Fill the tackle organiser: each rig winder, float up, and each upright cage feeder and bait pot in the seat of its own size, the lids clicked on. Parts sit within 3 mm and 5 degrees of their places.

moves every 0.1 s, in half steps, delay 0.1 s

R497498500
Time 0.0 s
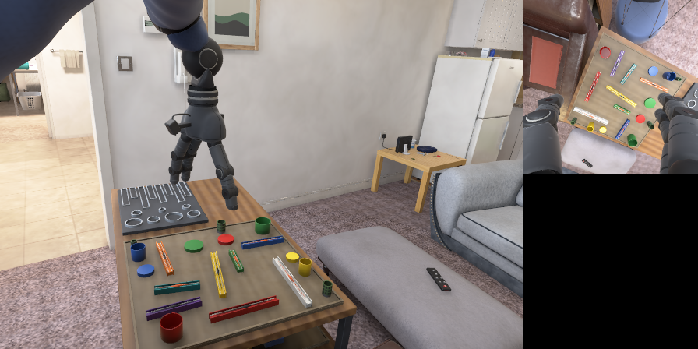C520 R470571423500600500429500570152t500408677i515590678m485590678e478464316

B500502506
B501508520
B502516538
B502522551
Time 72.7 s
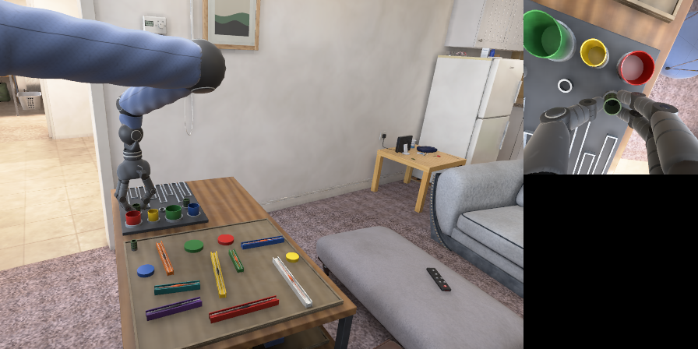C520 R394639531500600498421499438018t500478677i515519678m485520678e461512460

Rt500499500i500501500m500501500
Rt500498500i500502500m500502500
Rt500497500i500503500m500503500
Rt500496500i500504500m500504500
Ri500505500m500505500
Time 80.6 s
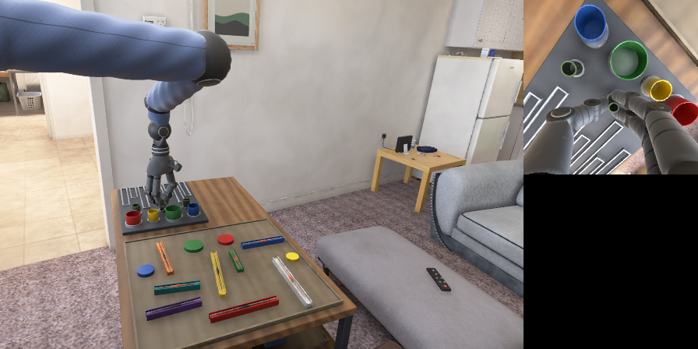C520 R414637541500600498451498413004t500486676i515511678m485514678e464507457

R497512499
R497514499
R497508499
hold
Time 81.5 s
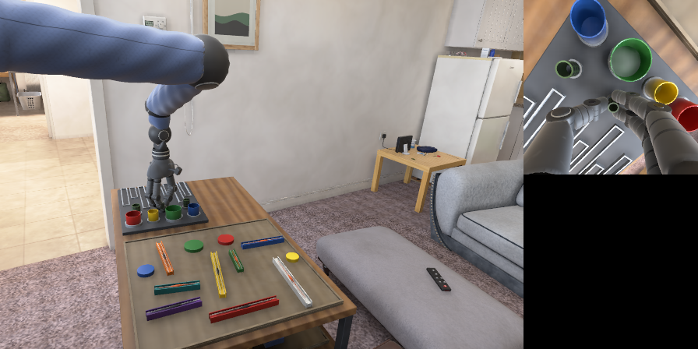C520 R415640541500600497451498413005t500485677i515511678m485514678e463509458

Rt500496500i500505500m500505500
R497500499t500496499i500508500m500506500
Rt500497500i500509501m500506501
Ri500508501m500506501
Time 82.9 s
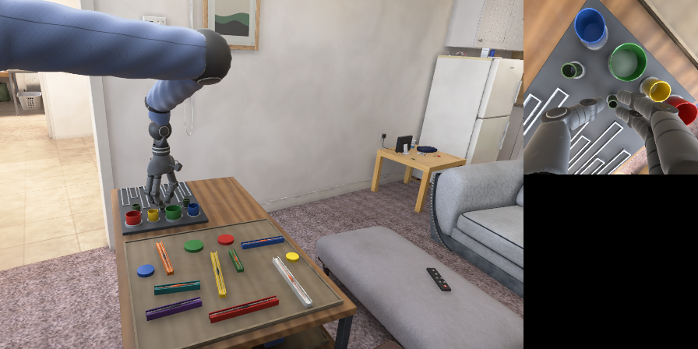C520 R416635540500600498450498413017t500479677i515519678m485519678e464506457

R558464443500510500500
R573482428500512500500t500495500
R580490425500514500500i500502500
R578494426499514498500m500501500
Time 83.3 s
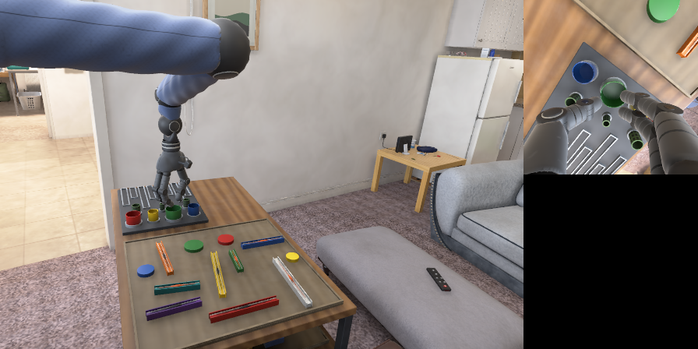C520 R429629528500600499444499417029t500474677i515525678m485525678e475501444

R580496425497514499500e548494417
R576498427498514501500
R578498426500514500500
R579498423499514498500
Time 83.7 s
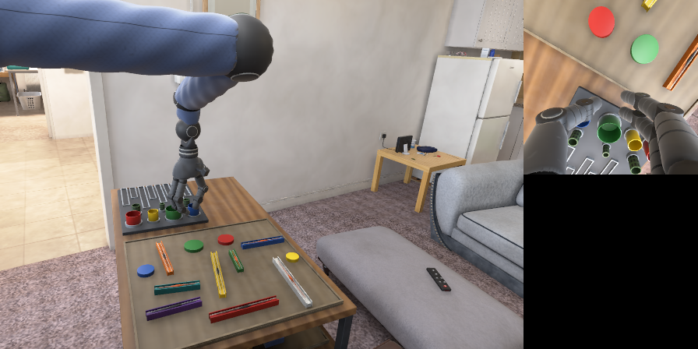C520 R444629514500600498436499423030t500473677i515525678m485525678e486500426

R580496425499514498500e535494413
R578496426500514500500e531490415
R579498423500514500500
R578496426500514500500
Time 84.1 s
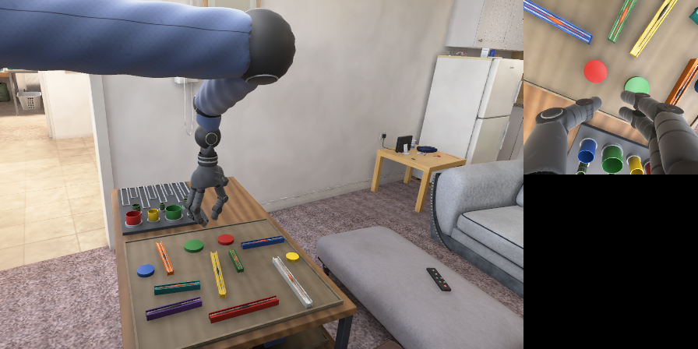C520 R464629496500600499428499431030t500473677i515525678m485525678e495499406

R578498426499514498500
R579496427499512498500
R578496426500512500500e514496417
R578496426500514500500
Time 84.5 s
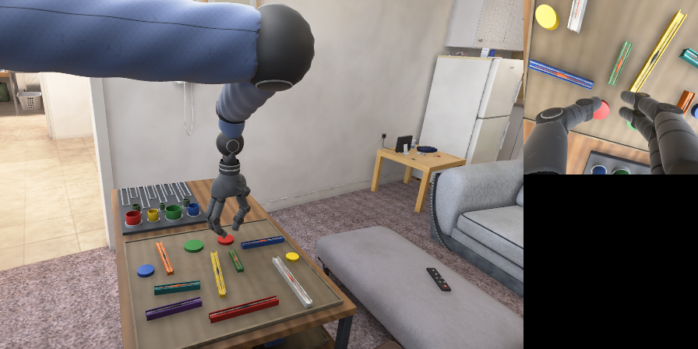C520 R482629480500600499421499438030t500473677i515525678m485525678e500499387

R580496425501514497500
R579500423501514497500
R577500424500514500500
R578500426500514500500e502500433
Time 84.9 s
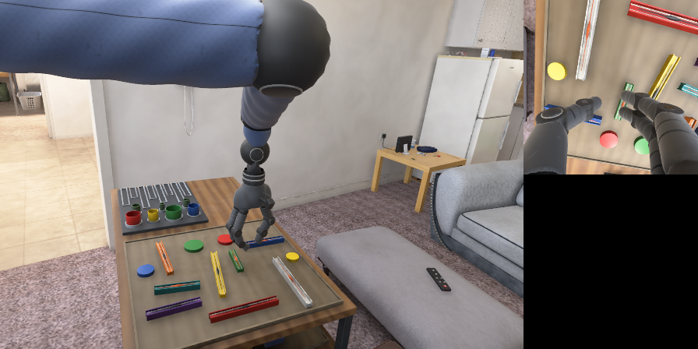C520 R499629464500600500415500447030t500473677i515525678m485525678e502498368

R579502427499514498500e497498440
R580504425499514498500e498506442
R577508424499514498500e494504444
R568516433502512499500
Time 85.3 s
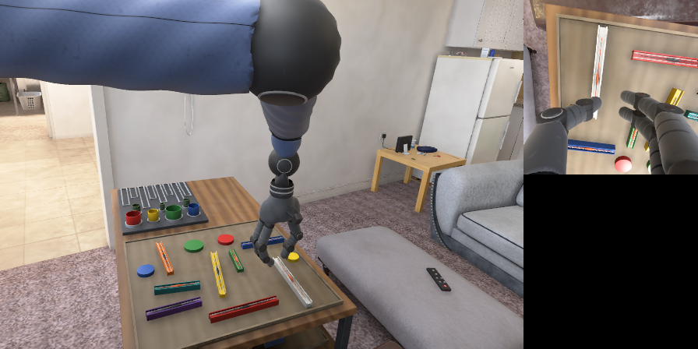C520 R517630449500600499410499456030t500473677i515525678m485525678e501498353

R560522442502510499500
R542526456499508498500
R523524476499506498500
R510520490
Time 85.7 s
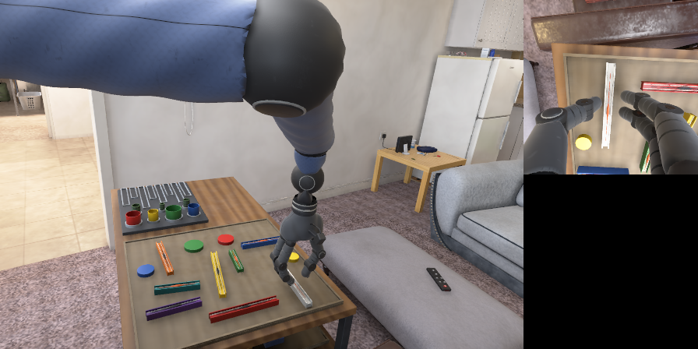C520 R528636438500600500407499462030t500473677i515525678m485525678e501500345

R500512496
R497504499
R497500499
hold
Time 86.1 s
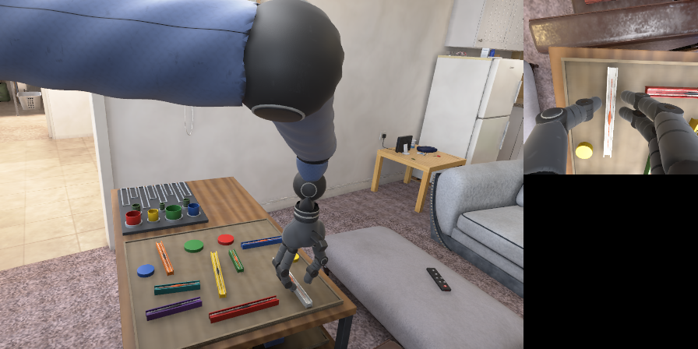C520 R529639437500600500407500463030t500473677i515525678m485525678e501501345

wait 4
R496496500
hold
hold
R498496501
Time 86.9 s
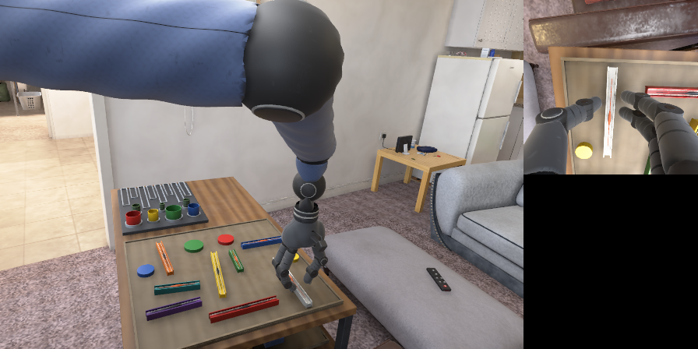C520 R529639437500600500407500463030t500473677i515525678m485525678e501501345

hold
hold
R497502499
R496508502t500505500i500496500m500496500
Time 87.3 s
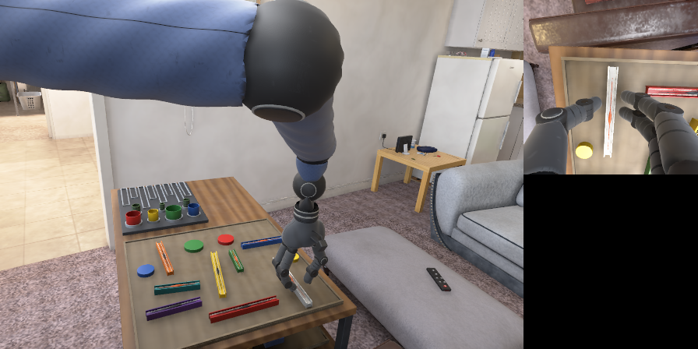C520 R529639437500600500407500463030t500473677i515525678m485525678e501501346

R496516502t500506500i500495500m500495500
R497518499t500506500i500495500m500495500
R497514499t500506500i500495500m500495500
R497504499t500506500i500495500m500495500
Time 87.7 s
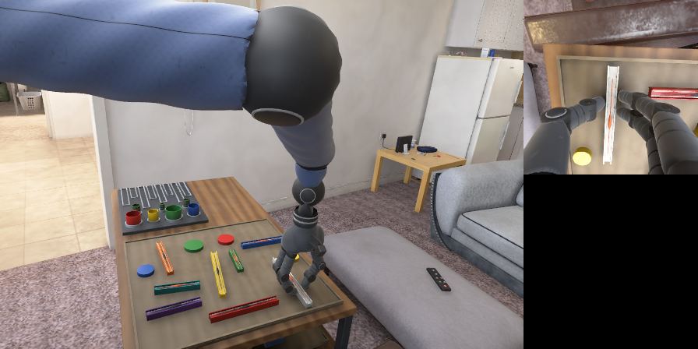C520 R529643437500600500407500463019t500479677i515521678m485520678e501503347

Rt500506500i500495500m500495500
Rt500502499i500499499m500499499
Rt500505497i500497498m500497498
Rt500508496i500494497m500494497
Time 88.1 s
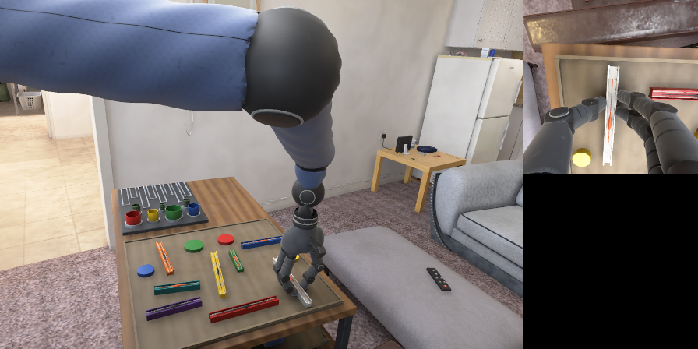C520 R529643437500600500407500463015t500481677i515519678m485519678e501503347

hold
hold
R496480500
R493464504
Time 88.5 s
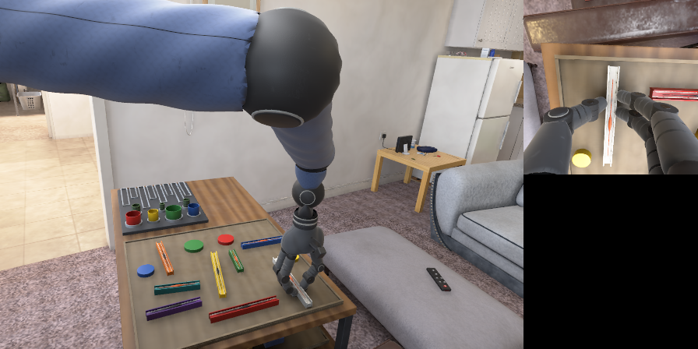C520 R529643437500600500407500463014t500482676i515519678m485519678e501503347

R481450515
R464446531e502484512
R442450552e504486532
R426458565e505488547
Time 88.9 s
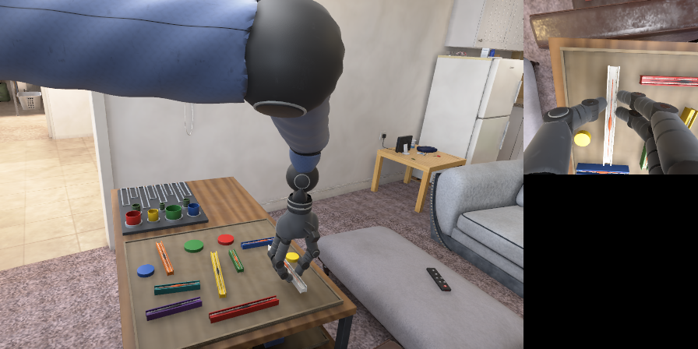C520 R524634442500600500407500463014t500482676i515519678m485519678e501500346

R418470572e505492559
R415480574500498500500e506498565
R413484575e503502569
R413486575e502500574
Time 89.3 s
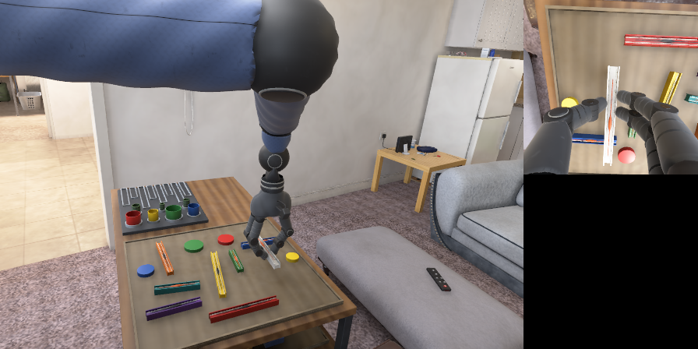C520 R509629455501600500407501463014t500482676i515519678m485519678e502498357

R415490574
R412494573
R412496573
R413496575
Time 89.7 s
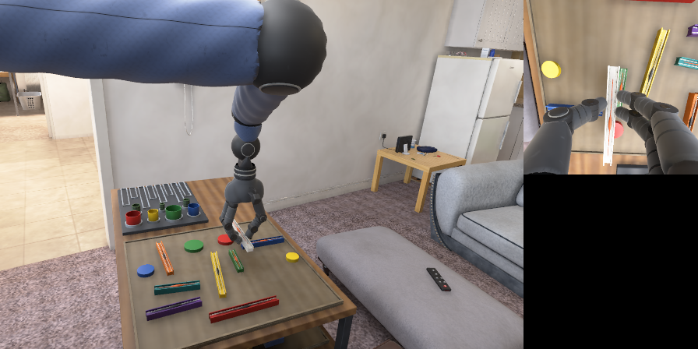C520 R489627473501600500407501462014t500482676i515519678m485519678e501498373

R415498574e488506591
R413498575e484504593
R415496574e481504590
R415494574501498502500
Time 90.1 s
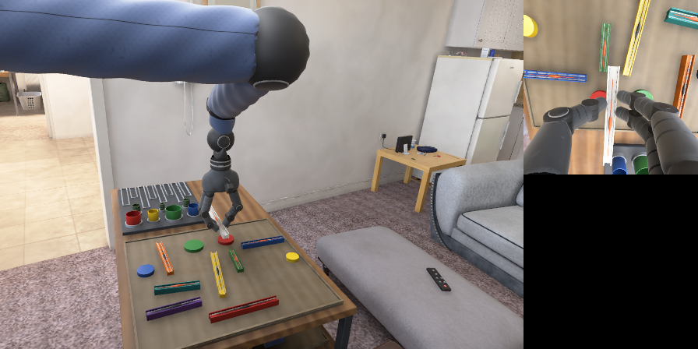C520 R471628489501600500407501462014t500482676i515519678m485519678e498499392

R413494575
R414500572
R415496574e467510593
R415496574e462506594
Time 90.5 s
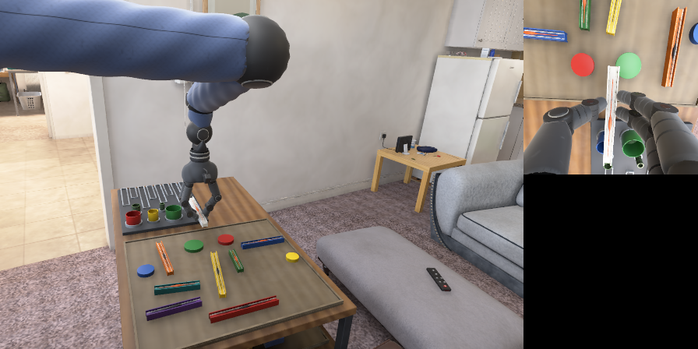C520 R453627505500600500408500462014t500482676i515519678m485519678e493501411

R415496574
R415496574
R412498573
R414496572e445510591
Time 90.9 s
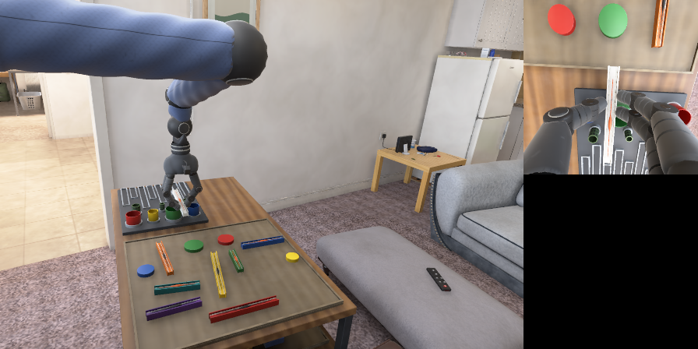C520 R435627521500600500408500462014t500482676i515519678m485519678e484503430

R415500574e441508589
R415500574
R414502572
R415502574
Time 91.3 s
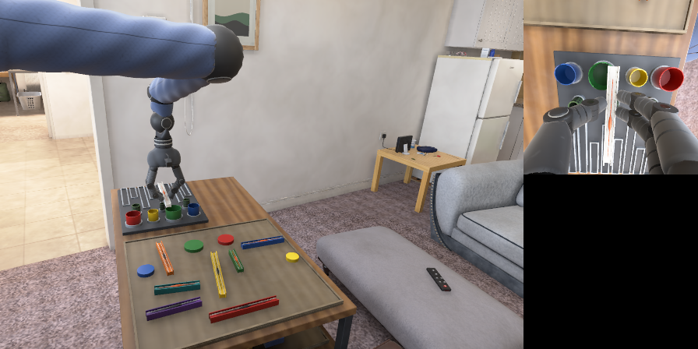C520 R417628537500600500408500461014t500482676i515519678m485519678e471504449

R415508574502498499500
R417512570e423516576
R426518561
R441522550
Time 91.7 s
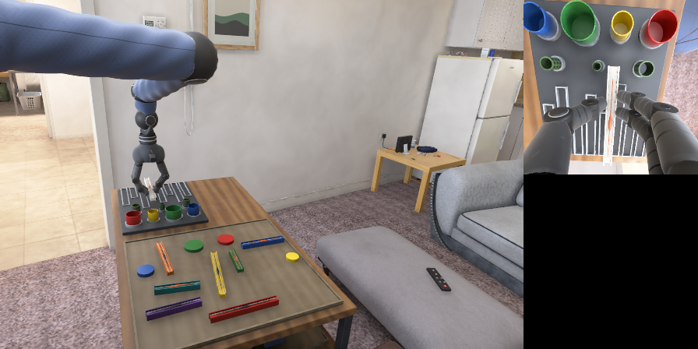C520 R399630552500600499408500461014t500482676i515519678m485519678e456508466

R460526531
R477524517
R492518507
R496510502
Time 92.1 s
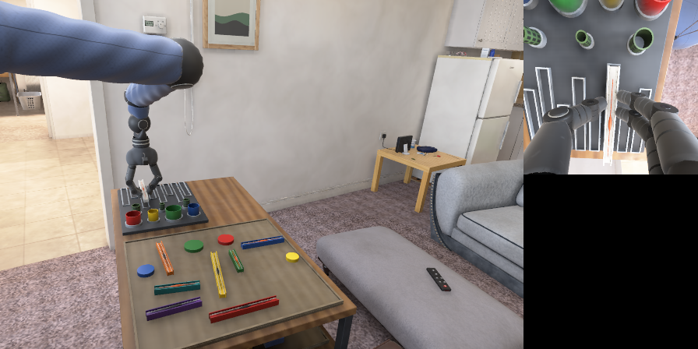C520 R392636558500600500408500461014t500482676i515519678m485519678e446512473

R497504499500500500500
R496502497
hold
hold
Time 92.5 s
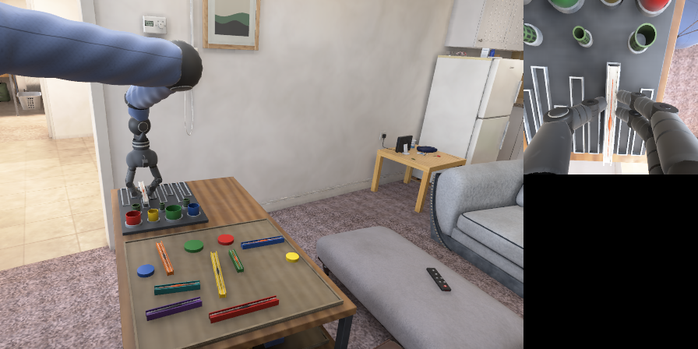C520 R392638559500600500408500461014t500482676i515519678m485519678e445513473

hold
hold
hold
R496498497
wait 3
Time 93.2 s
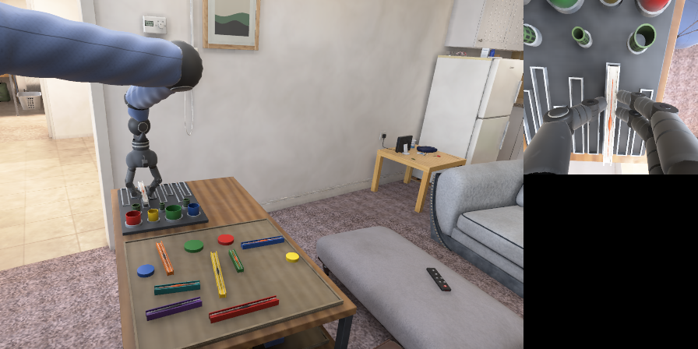C520 R392638558500600500408500461014t500482676i515519678m485519678e446513473

R499500498
R500504496
R500506496
R499506498
R497508499
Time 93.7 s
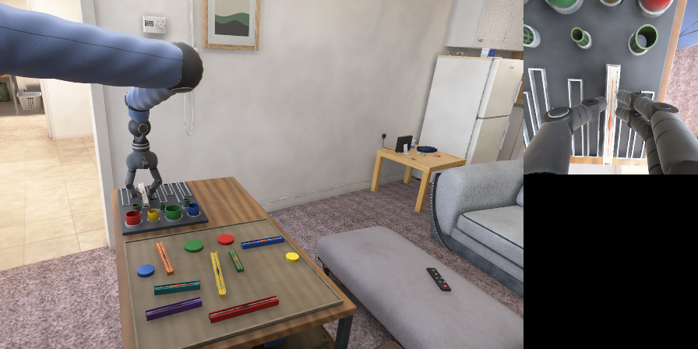C520 R392639558500600500408500461014t500482676i515519678m485519678e446514473

R497508499
R497504499
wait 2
R497500499
R496500500t500505498i500496499m500495499
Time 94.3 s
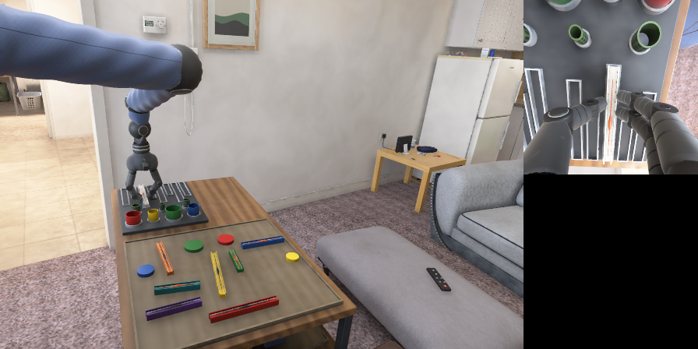C520 R392641558500600500408500461014t500482676i515518677m485519678e445515473

R496498500t500502500i500499500m500498500
R497496499t500499500i500501500m500501500
R498492501t500498500i500502500m500502500
R497488499t500497500i500503500m500503500
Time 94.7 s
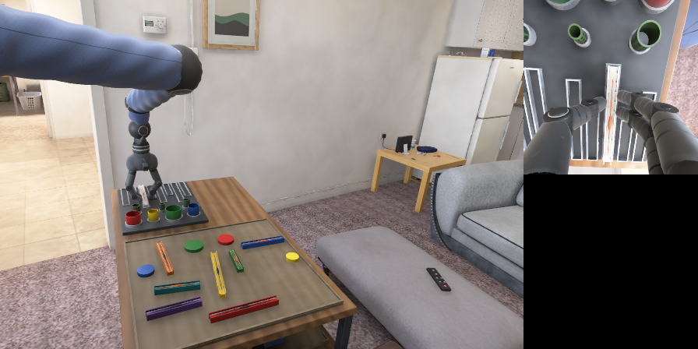C520 R392641558500600500408500461016t500481677i515520678m485520678e445515473

R497486499
R497484499t500497500i500501500m500501500
hold
hold
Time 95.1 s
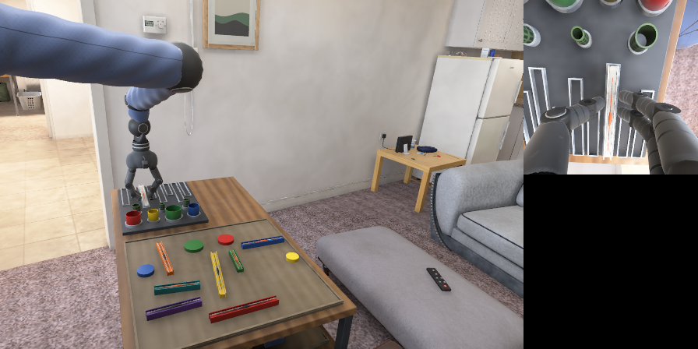C520 R392638558500600500408500461022t500478677i515522678m485522678e446514473

hold
hold
R503484496t500496500i500504500m500504500
R508472489
R522466477
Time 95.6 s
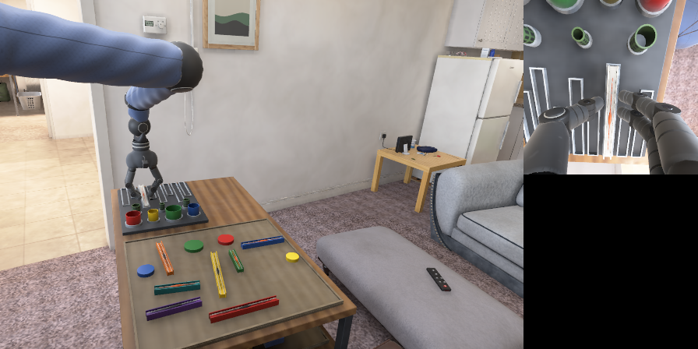C520 R392637558500600500408500461024t500476677i515522678m485523678e446513473

R538472461500502500500e542478468
R556474444
R567478434
R572484427
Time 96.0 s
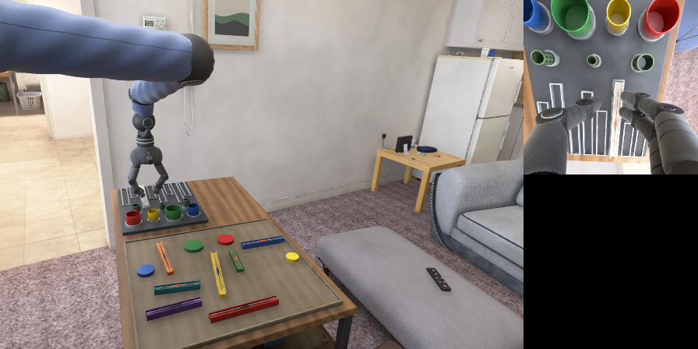C520 R400631550500600500408500462030t500473677i515526678m485526678e456508465

R573488426500502500500
R573490426
R572492427e556490431
R572496427497502499500e552488428
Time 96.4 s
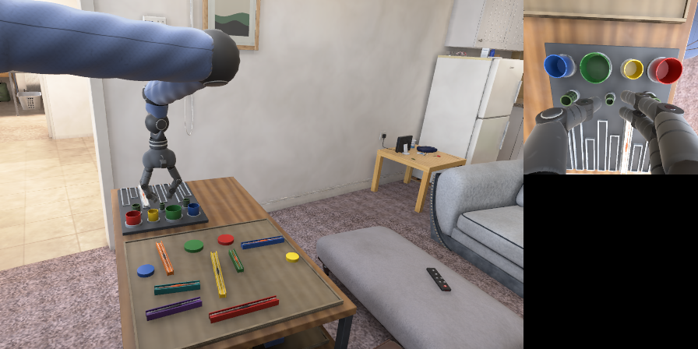C520 R417629535500600501407501462030t500473677i515526678m485526678e471506449

R574496428e550492425
R575496425e552496415
R575496425498502501500e546496418
R573498426e542500418
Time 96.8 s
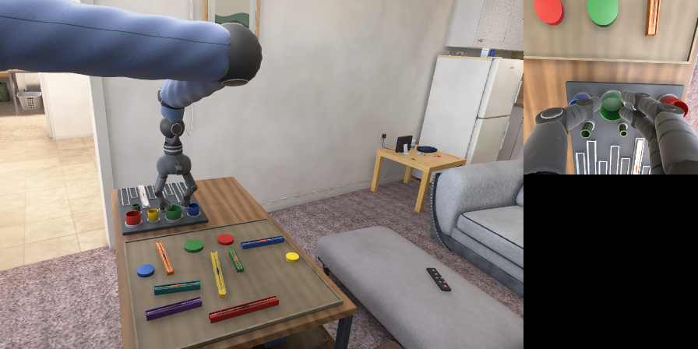C520 R433628520500600501407501463030t500473677i515526678m485526678e483503432

R573496429e539494417
R573500426e537500414
R573498429500502500500e533500414
R575498425e530494413
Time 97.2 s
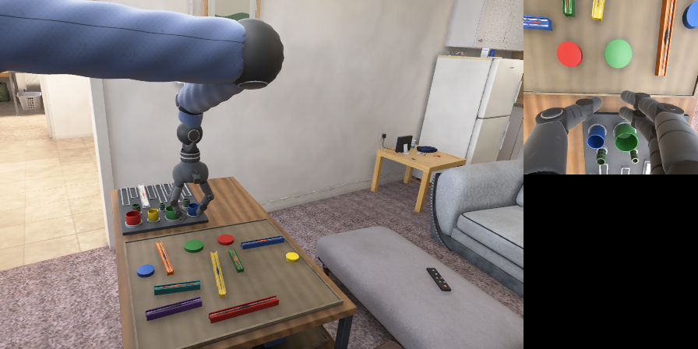C520 R449629504500600500407500464030t500473677i515526678m485526678e492502414

R573500426
R573504424499502498500
R573504429
R571510429e514502422
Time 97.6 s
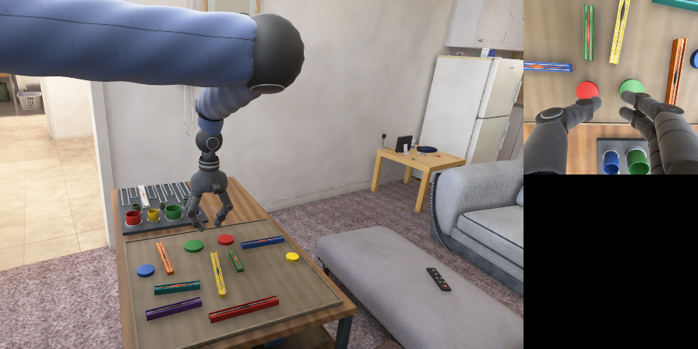C520 R466629488500600500406500465030t500473677i515526678m485526678e498501394

R569514430e511502428
R561518440500502500500e509504436
R546524450e505510451
R528522469
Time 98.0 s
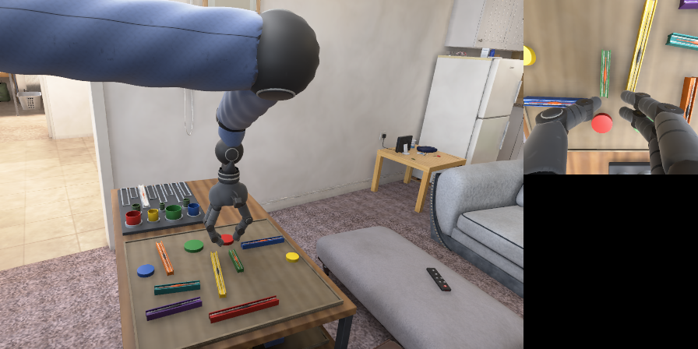C520 R481633474500600500406500466030t500473677i515526678m485526678e501501378

R515520485
R503516494
R499508498
hold
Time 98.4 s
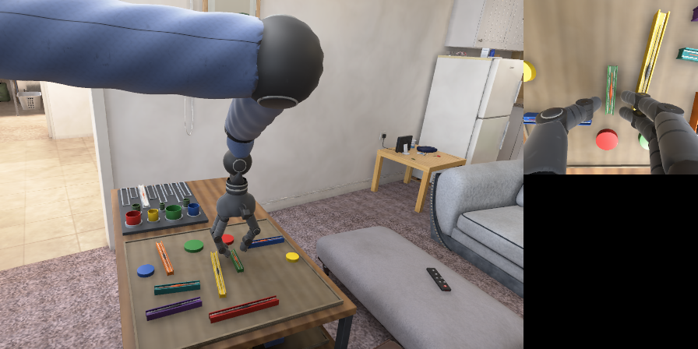C520 R485638470500600500406500466030t500473677i515526678m485526678e501503374

R497500499
hold
hold
R497496499
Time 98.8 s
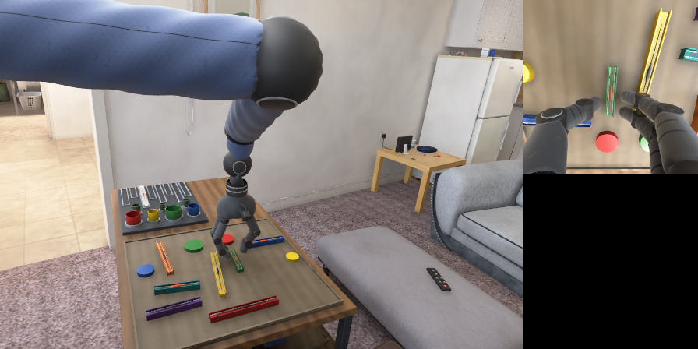C520 R486639470500600500406500466030t500473677i515526678m485526678e501504375

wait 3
R497504499
R497510499t500505500i500496500m500495500
R497516499t500506500i500495500m500494500
R498518501t500506500
R498512501t500506500i500495500m500494500
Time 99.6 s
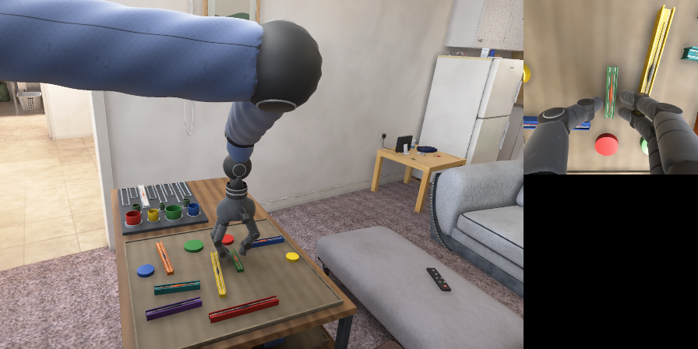C520 R486641470500600500406500466023t500477677i515523678m485522678e501505375

R497504499t500506500i500495500m500494500
Rt500506500i500495500m500494500
Rt500503499i500499500m500498499
Rt500505497i500497499m500496498
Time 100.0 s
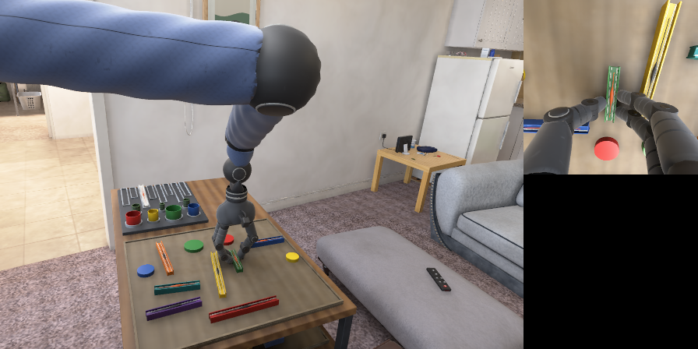C520 R486643470500600500406500466015t500481677i515519678m485518679e501506376

Rt500508496i500495498m500494497
Rt500509496
Rt500508497i500495498
R497496499
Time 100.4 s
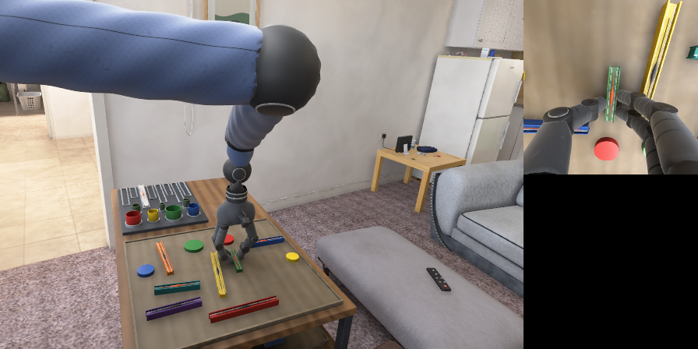C520 R486644470500600500406500466014t500482677i515519678m485518678e501506376

R498484501
R495468503
R481452515
R464446531499500498500
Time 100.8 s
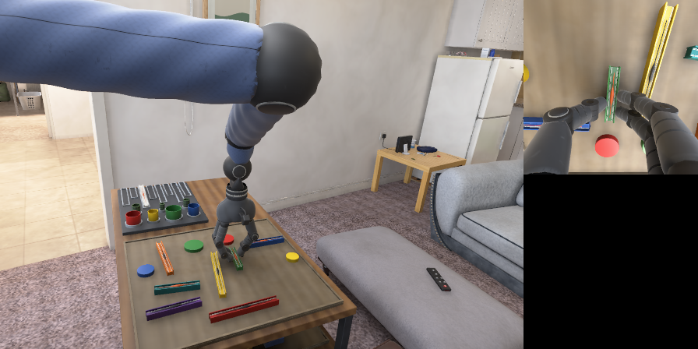C520 R485641470500600500406500466014t500482676i515519678m485518678e501505375

R445450553e495482553
R430462568499498498500e491486571
R420470575501498497500e486494587
R419478578501498497500e482500592
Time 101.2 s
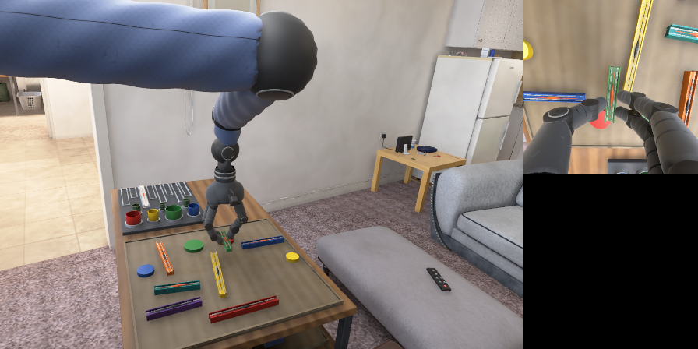C520 R475631480501600500406501466014t500482676i515519678m485518678e500501385

R420486575e478506589
R420488575500498500500e476504593
R419492576502498499500e472506590
R418496575e467512593
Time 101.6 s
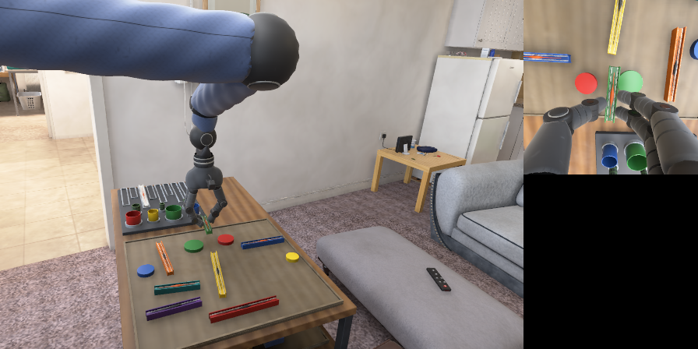C520 R458628497502600501406502465014t500482676i515519678m485518678e495500405

R420490578502498499500e462506594
R419498576e458510594
R417498577502498499500
R419496576503498496500
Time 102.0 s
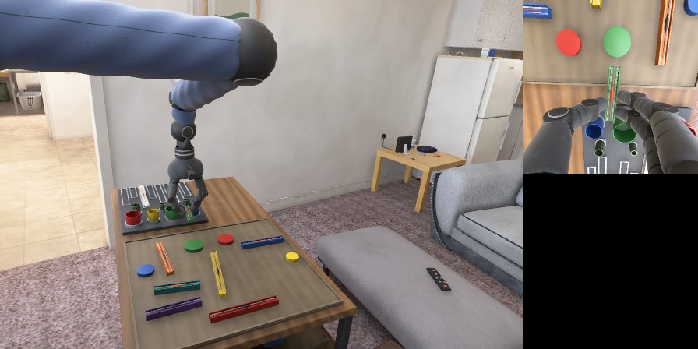C520 R441628513503600501407503463014t500482676i515519678m485518678e487502425

R419496574
R419496576502498499500
R419498576502496499500e437506589
R419496576
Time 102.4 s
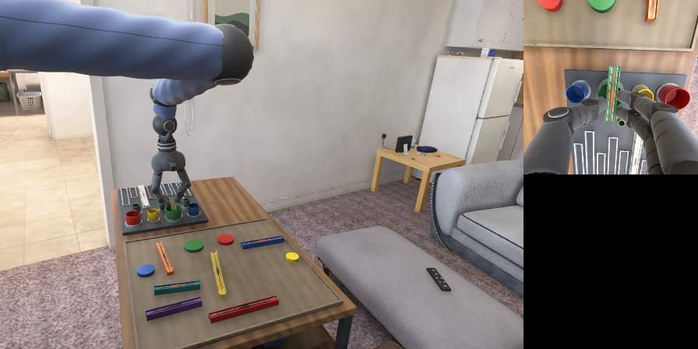C520 R424628529504600502407504462014t500482676i515519678m485518678e475504444

R417496577503498496500
R419498576
R417500577502498499500
R420500575502498499500e421506573
